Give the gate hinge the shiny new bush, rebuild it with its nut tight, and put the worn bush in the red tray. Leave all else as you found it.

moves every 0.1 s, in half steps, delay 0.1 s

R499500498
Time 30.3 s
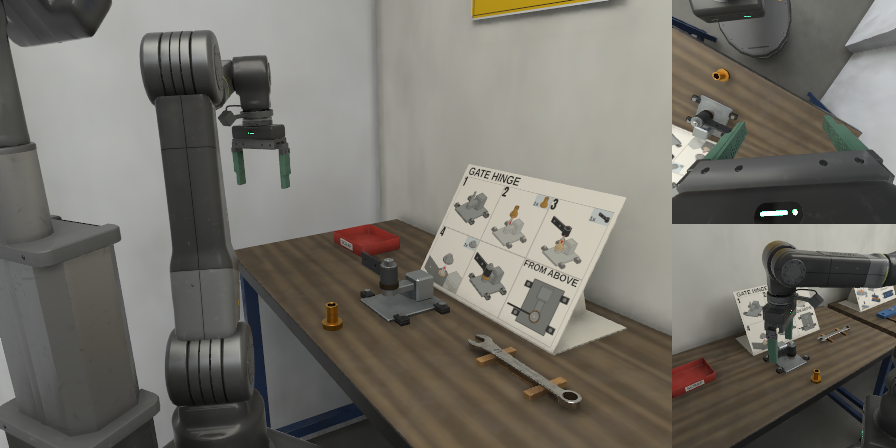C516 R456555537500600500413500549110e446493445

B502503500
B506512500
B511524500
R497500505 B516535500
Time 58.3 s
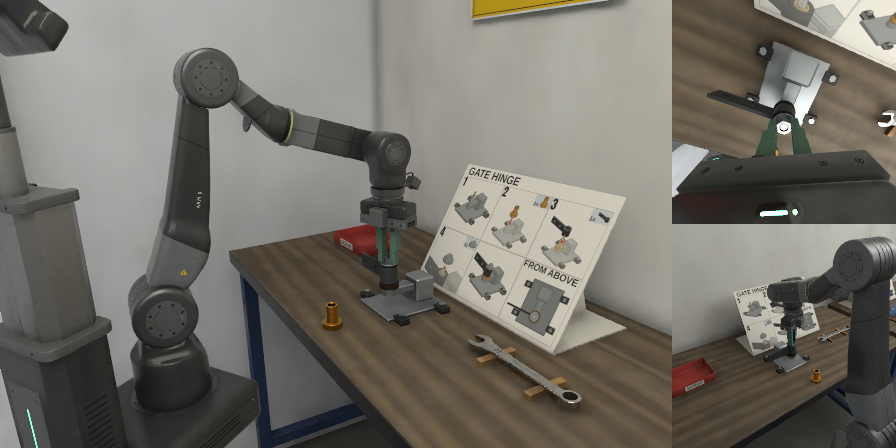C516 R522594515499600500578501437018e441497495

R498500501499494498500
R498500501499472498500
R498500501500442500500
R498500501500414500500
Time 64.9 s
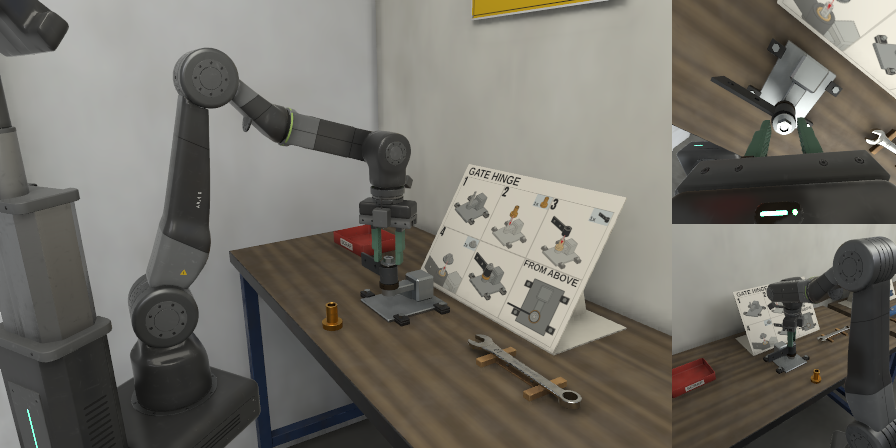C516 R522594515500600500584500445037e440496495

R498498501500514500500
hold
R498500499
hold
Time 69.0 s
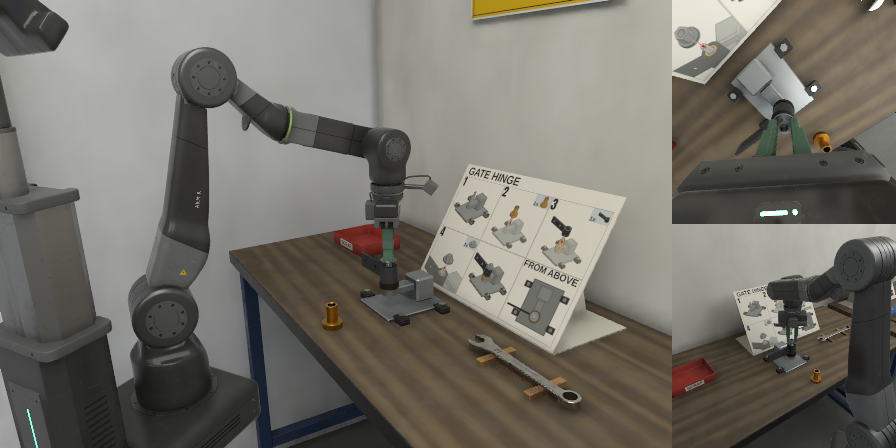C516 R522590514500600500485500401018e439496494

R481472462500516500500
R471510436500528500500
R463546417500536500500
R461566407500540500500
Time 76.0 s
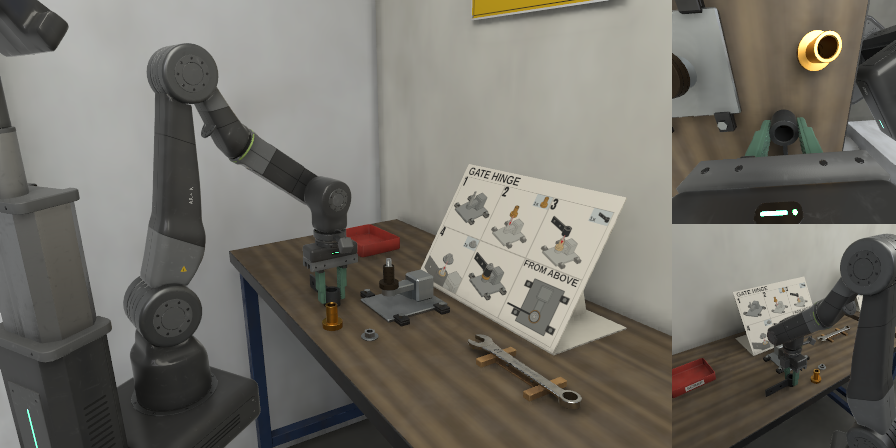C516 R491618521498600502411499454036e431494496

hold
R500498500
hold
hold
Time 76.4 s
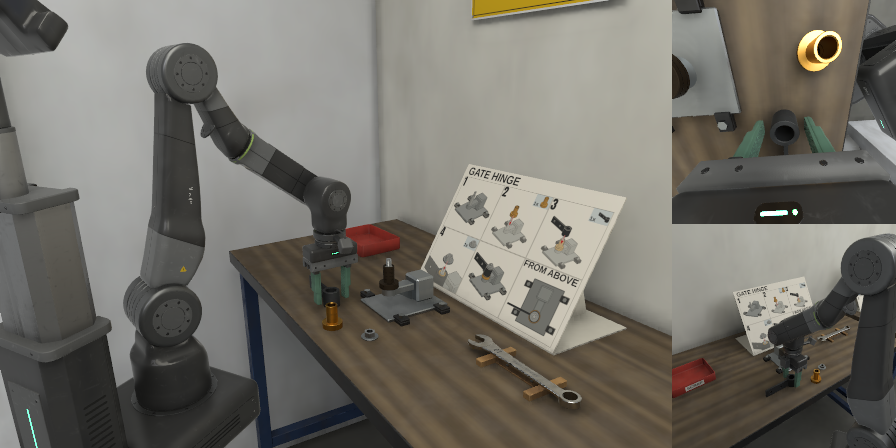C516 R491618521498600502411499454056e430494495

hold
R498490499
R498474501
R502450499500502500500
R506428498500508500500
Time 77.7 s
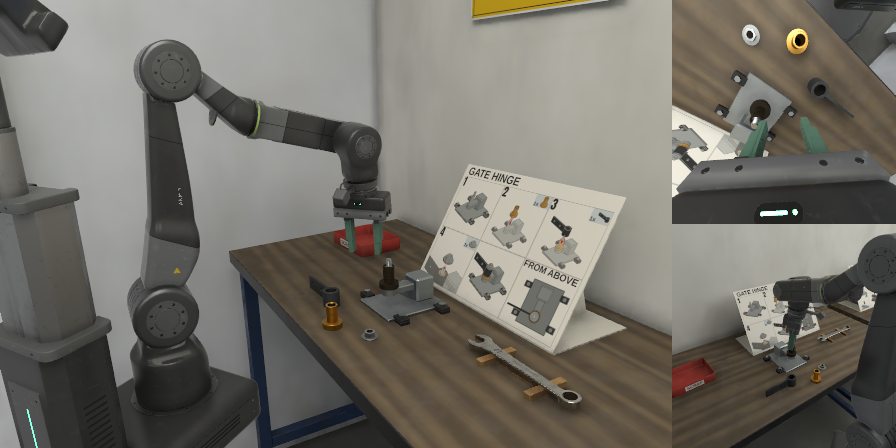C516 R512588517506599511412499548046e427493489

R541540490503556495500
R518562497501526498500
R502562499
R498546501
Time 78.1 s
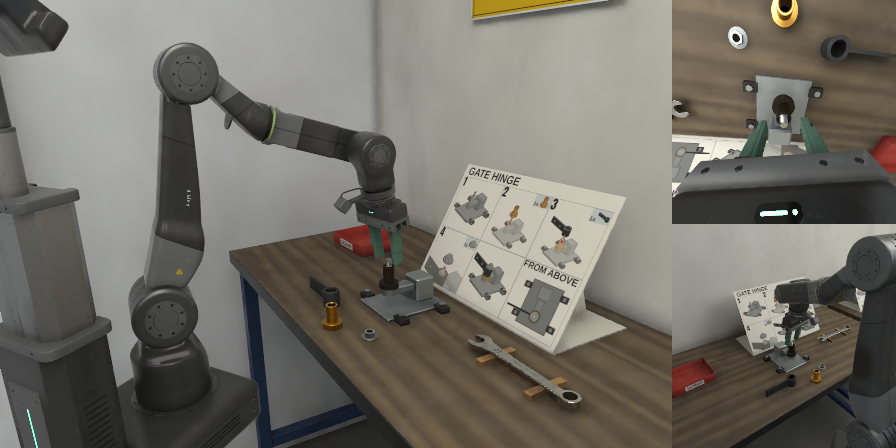C516 R522597515513599510441499581046e436495492

R496528501499498498460
R496510499499498498460
R498500499500500500460
R498498501500500500461
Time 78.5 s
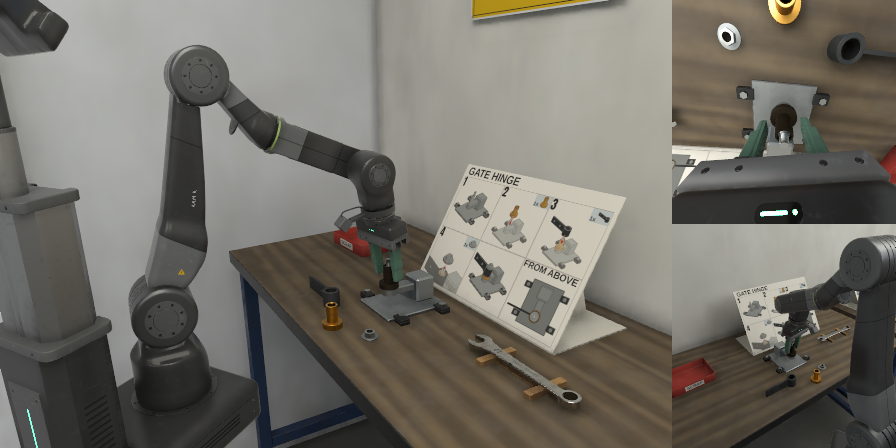C516 R522602515514599510440500580038e437495493

hold
hold
hold
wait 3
R498482501
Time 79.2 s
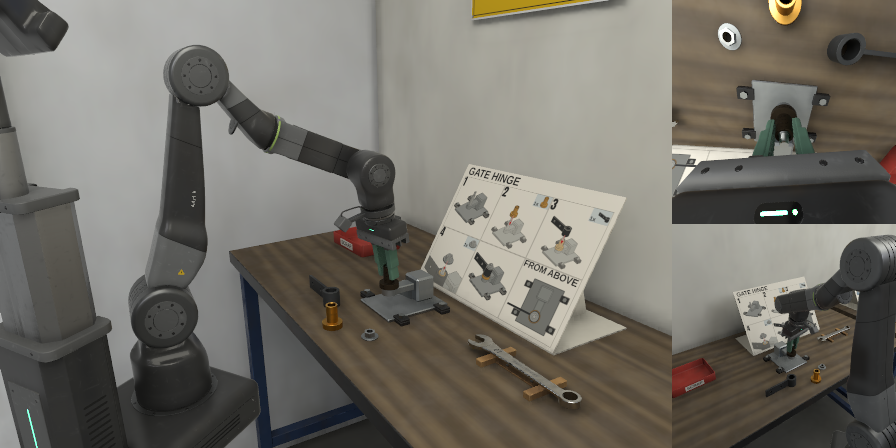C516 R522602515514599510440500580023e437495493

R498462501
R498438501
R498424501
R497416505
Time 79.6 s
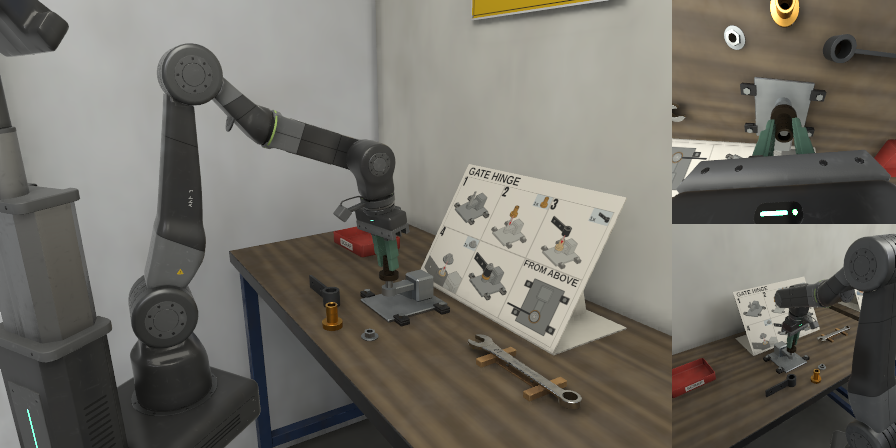C516 R522595515513599510440500580023e434494491

R499422517
R496450551500496500500
R494482587500492500500
R493506610500490500500
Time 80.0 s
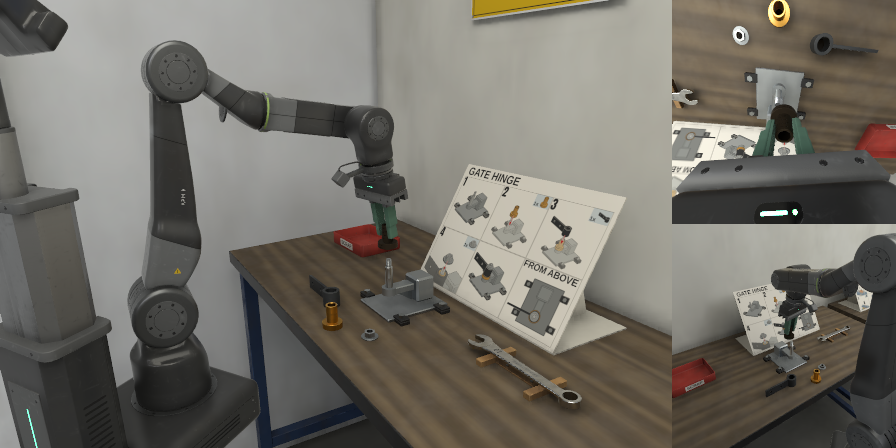C516 R521580522513599510438500579023e430494492

R490518617502490499500
R489522620502490499500
R491522619502490499500
R491524619502490499500
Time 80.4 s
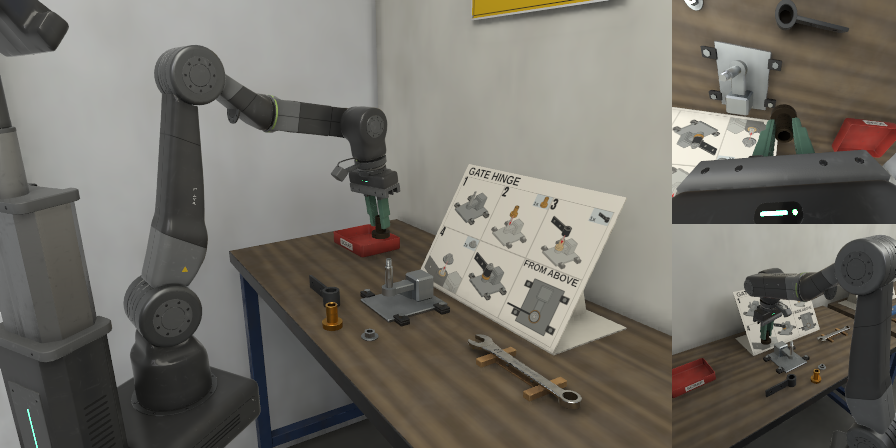C516 R520583545513599511433500575023e434495499

R491522619502492499500
R491522619502492499500
R491522619502490499500
R491522619500490500500
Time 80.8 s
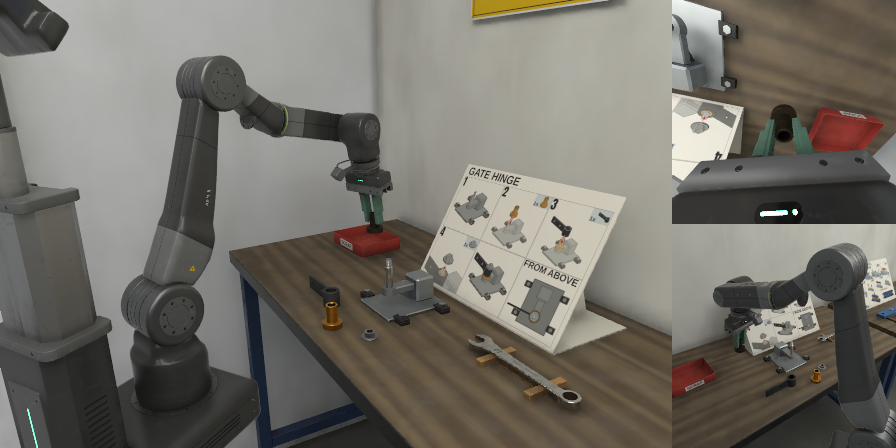C516 R518588571512599512429500570023e440500512

R491522619500490500500
R491524619502490499500
R492522617502490499500
R493520612502490499500
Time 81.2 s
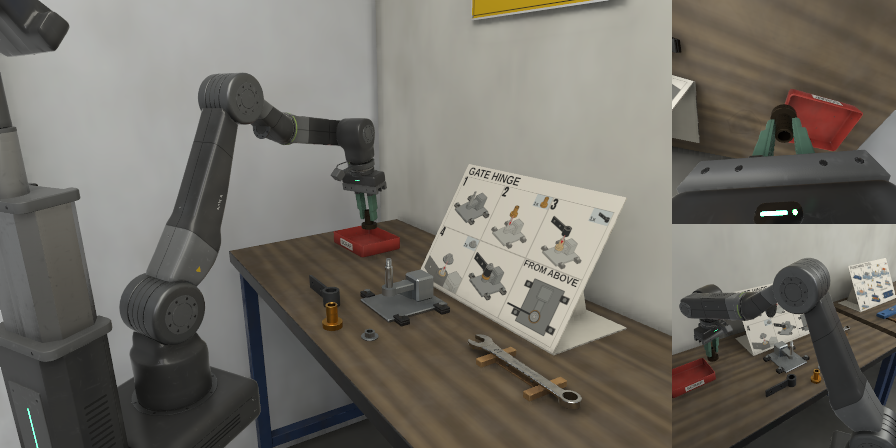C516 R516594597511599512424500564023e445509529

R493520604502492499500
R494514579502494499500
R496508549502496499500
R498500521
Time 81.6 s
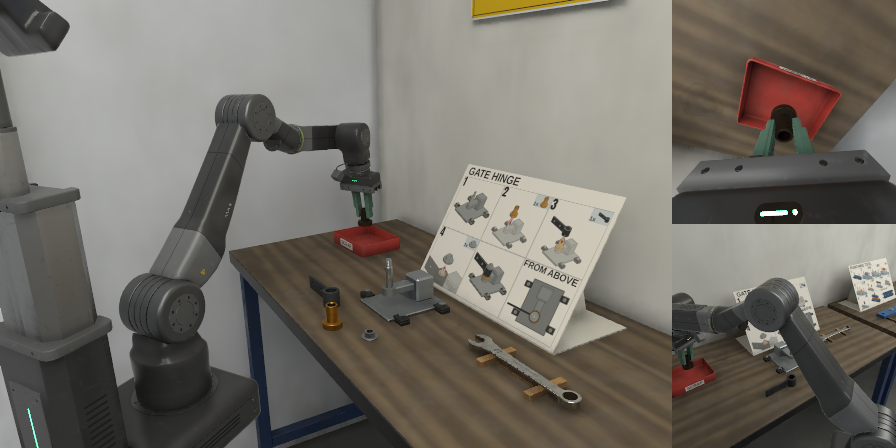C516 R514599619510599513420500560023e449519543

hold
hold
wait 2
R499498496
R501498496
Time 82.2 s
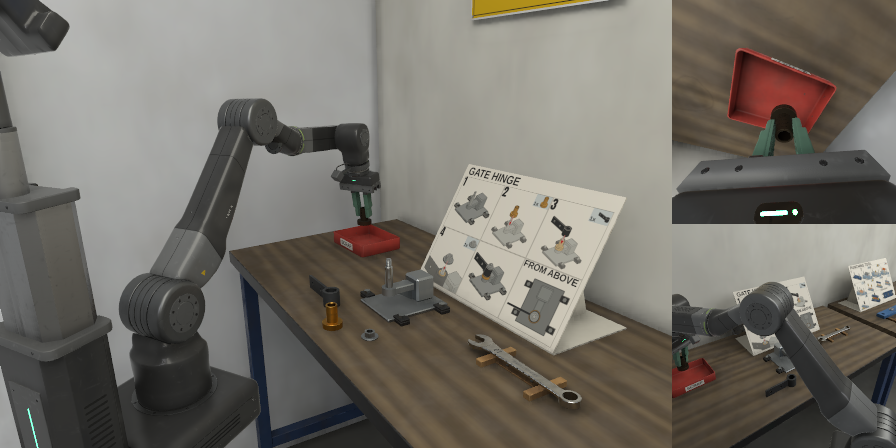C516 R514599622510598514419500559023e449521545

hold
hold
hold
R502512491
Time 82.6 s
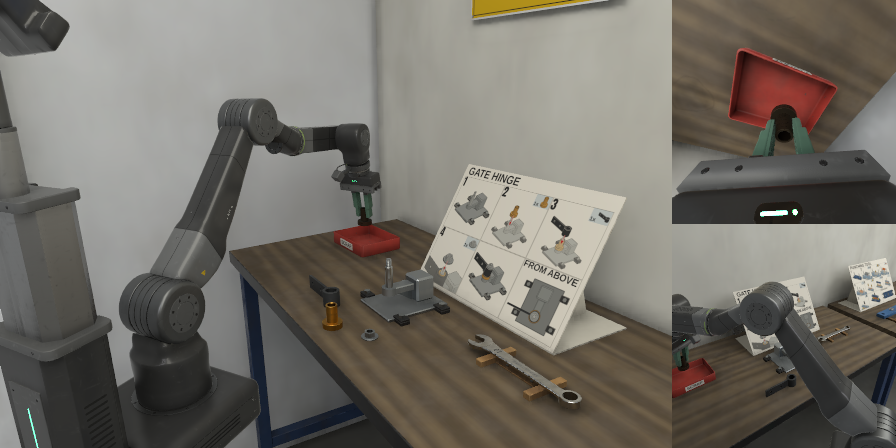C516 R514599622510598514419500559023e449521545

R506528484
R504550486
R500562494
R498550499
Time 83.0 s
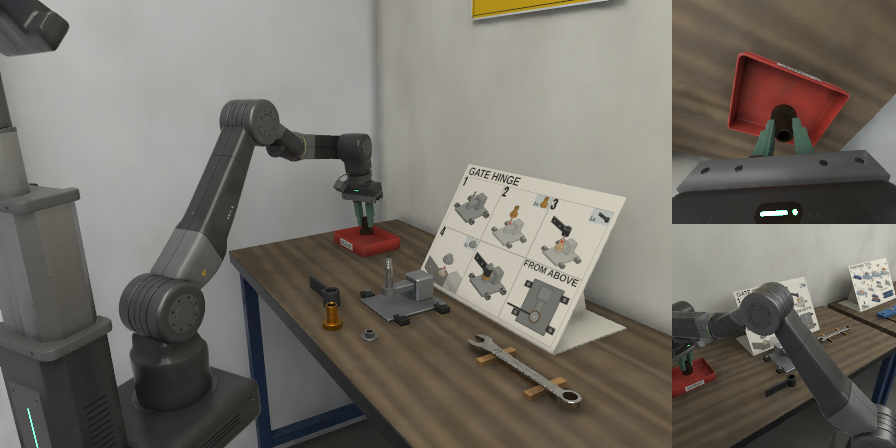C516 R515608620510599514419500559023e450521545

R498528499
R498510499
R499502498
hold
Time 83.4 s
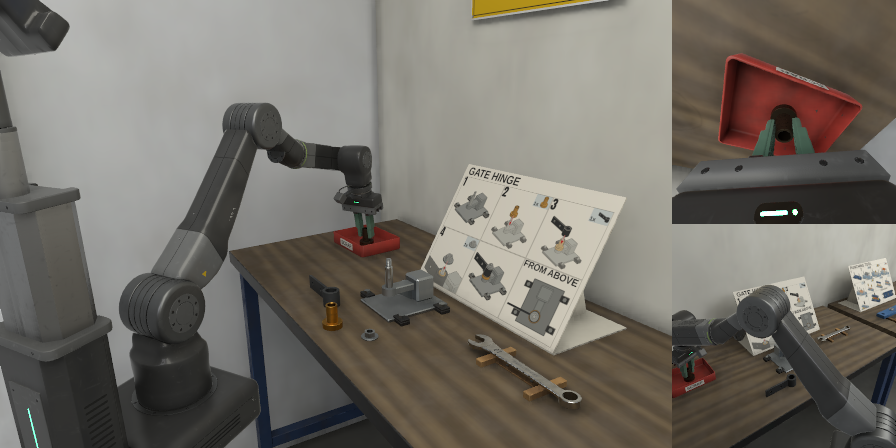C516 R515614620510598514419500559023e451523547

hold
R498498499500500500521
hold
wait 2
R500498500
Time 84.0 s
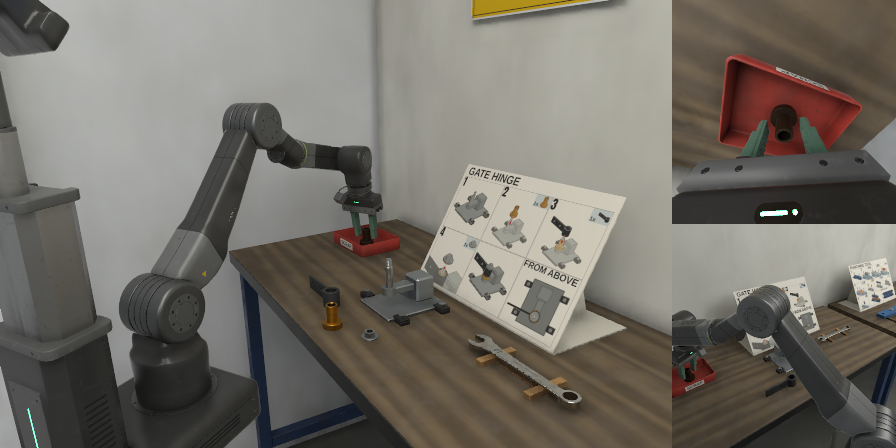C516 R515614620510599514419500559044e451523547

hold
R499496498
R499480498
R499460496
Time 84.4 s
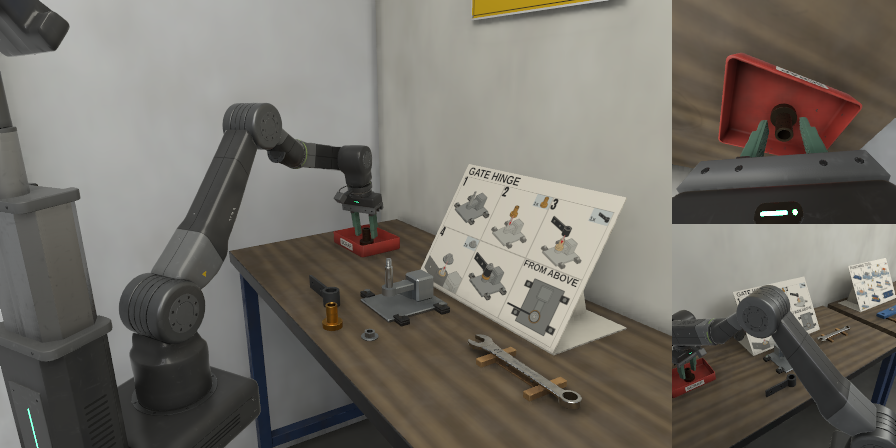C516 R515612620510598514419500559044e451523547

R498438492
R495424483500502500500
R487436448498508501500
R480462410496516501500
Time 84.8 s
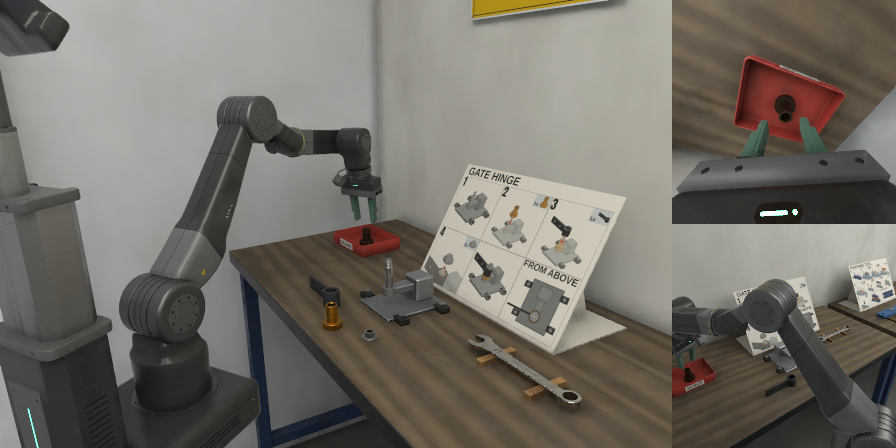C516 R514599615510599513421500561044e448517540

R478484388497520503500
R476498380497520503500
R474504376495522504500
R473502377495522506500
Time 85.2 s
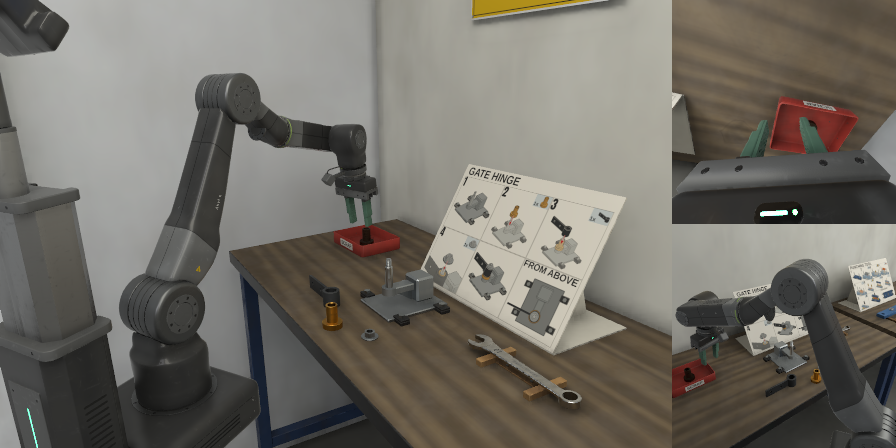C516 R509597589510599509431500573044e441505524

R474502376495522506500
R474504376497522503500
R473504377497522503500
R473502377495522506500
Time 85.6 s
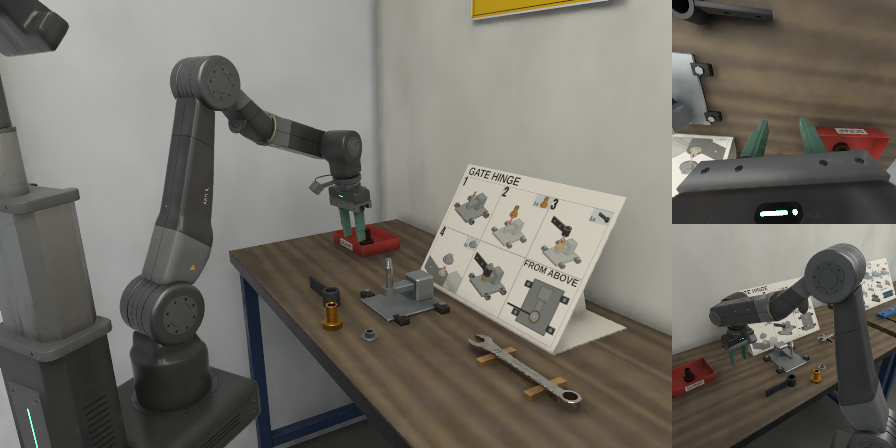C516 R505598566509599506443500582044e436499512

R473502377495522506500
R474504376497520505500
R474504376497520505500
R473502377495522506500
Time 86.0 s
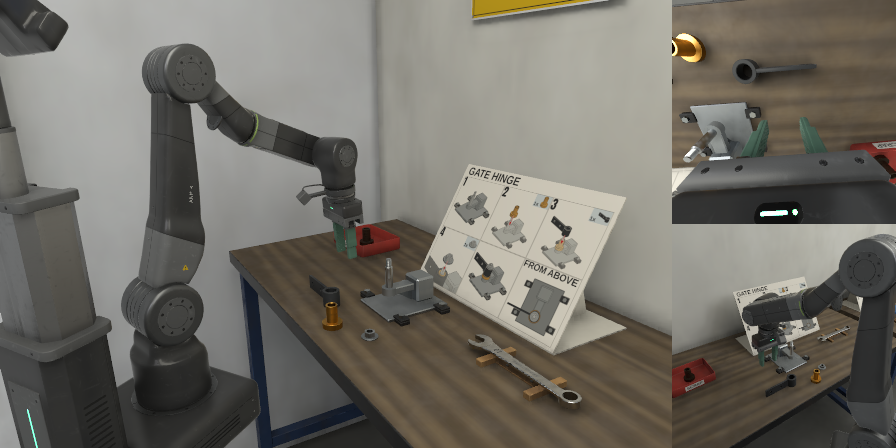C516 R499599539506600504456499590044e428494498

R473502377495522506500
R475502378497522505500
R476504382497522505500
R477504392497520505500
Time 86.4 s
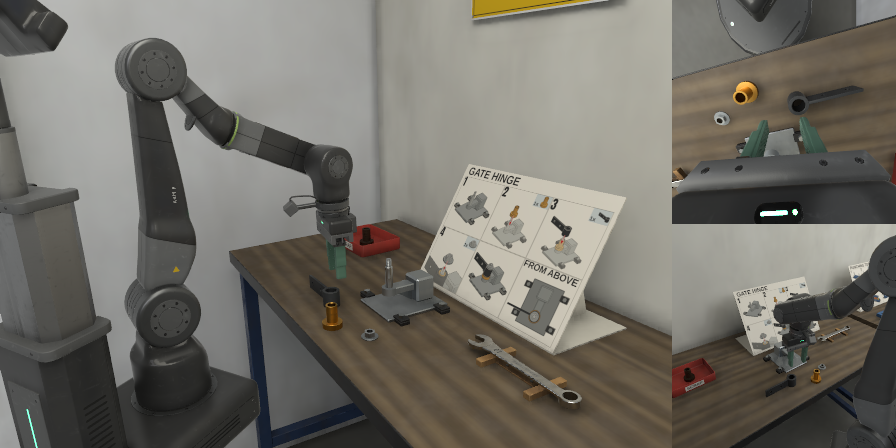C516 R493600509502600501474499597044e418492485

R483502420497514503500
R489500449496508501500
R495500476498504501500
hold
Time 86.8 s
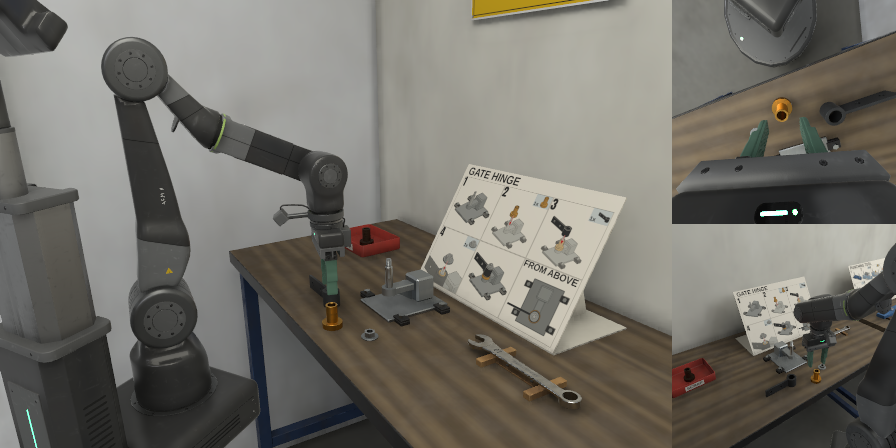C516 R491601496500600500481500598044e414492483

R500498500
hold
hold
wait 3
R501502502
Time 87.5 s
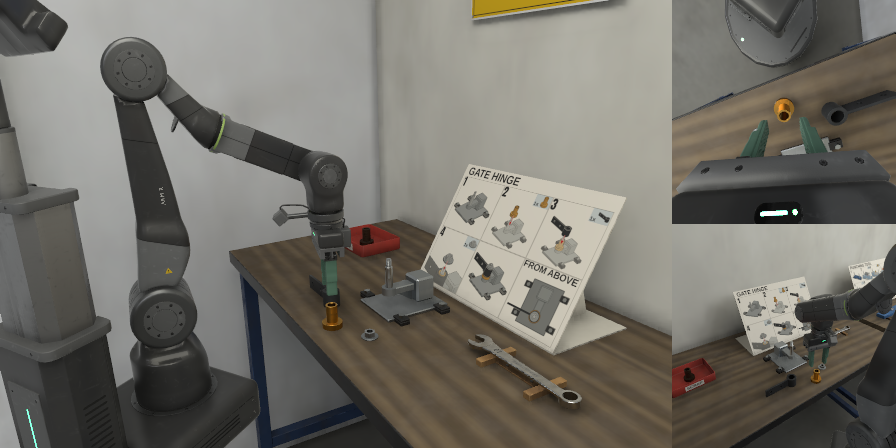C516 R491600496500600500482500598044e414492483

hold
R499500502
hold
hold
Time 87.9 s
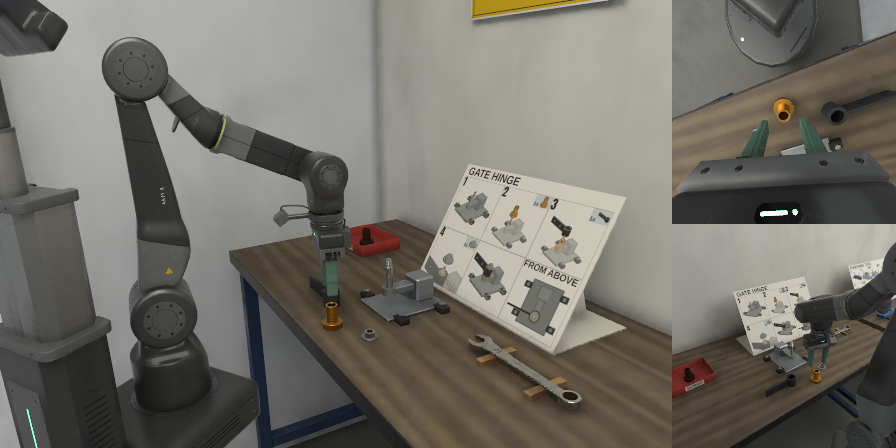C516 R491601497500600500481500598044e414492483

R500514500
R500530500
R502544499
R500552500
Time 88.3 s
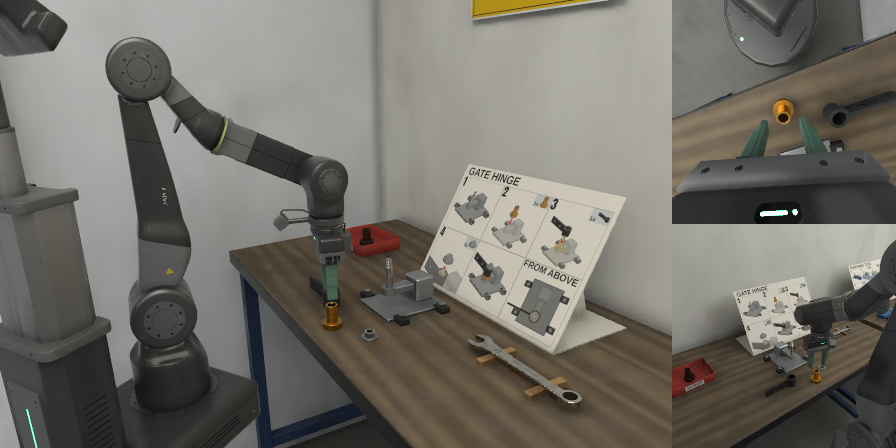C516 R491604496500600500481500598044e417492484

R500548500
R498536501
R498518501
hold
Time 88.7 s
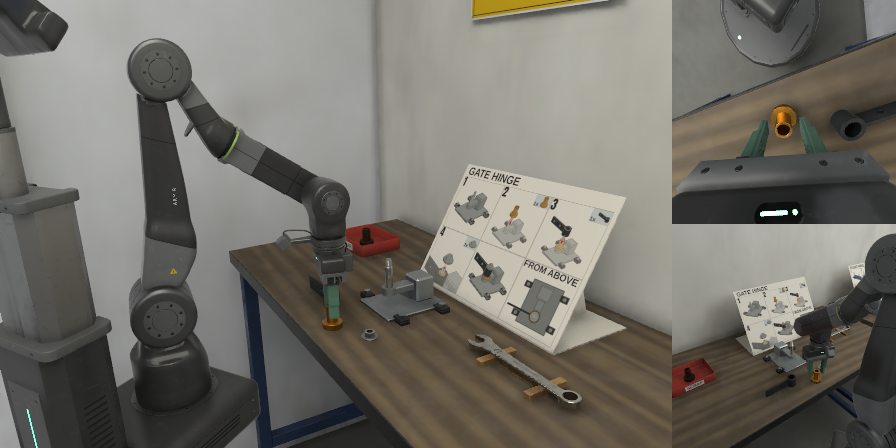C516 R491614496500600500482500598044e424492487

hold
R500498500500500500460
R500500500500500500460
R498500501500500500460
hold
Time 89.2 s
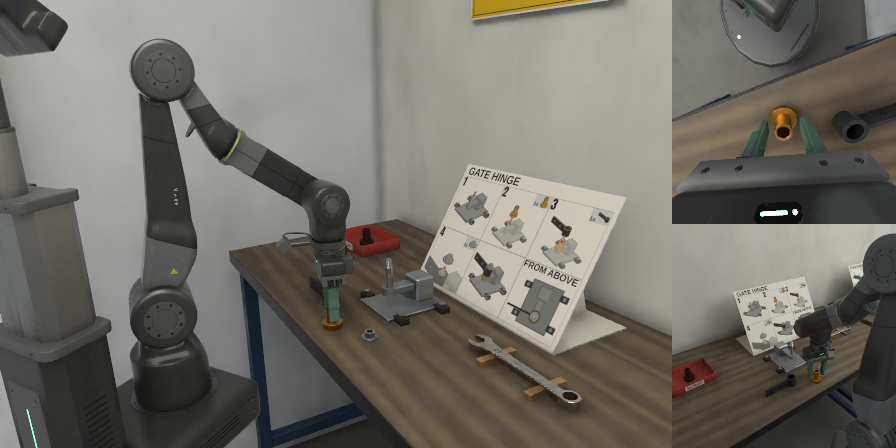C516 R491615496500600500481500598041e424493487

R498498501500500500470
hold
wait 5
R500486500
R501470502
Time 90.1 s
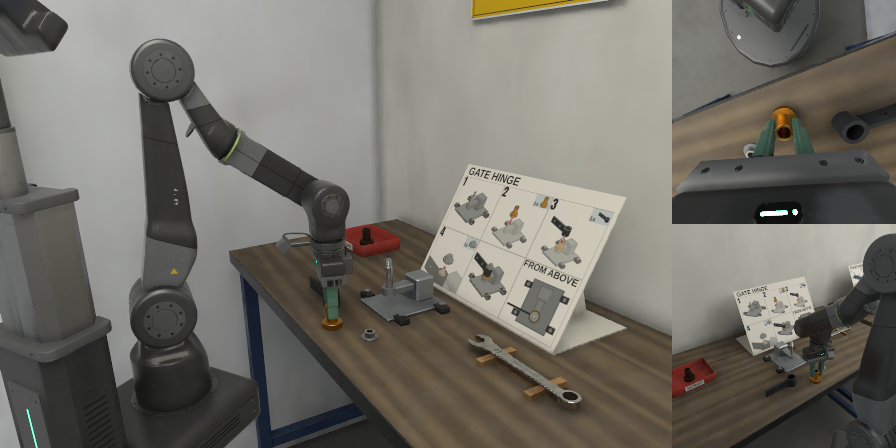C516 R491614496500600500481500598023e424492486

R506448505500504500500
R515430510500510500500
R535424521500522500500
R553426531500534500500
